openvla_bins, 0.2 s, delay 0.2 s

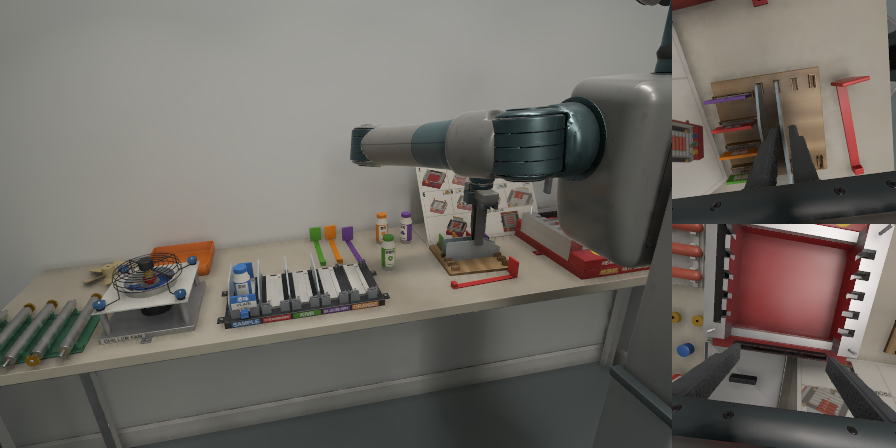R 762 -121 1327, 6 93 38, -98 12 -14, 128. L 426 48 1215, 5 93 37, 11 37 -92, 16. Base. Camera 601, -6 -92 -38

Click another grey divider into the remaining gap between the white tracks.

128 128 128 128 128 128 255 128 128 128 128 128 128 31 128 128 128
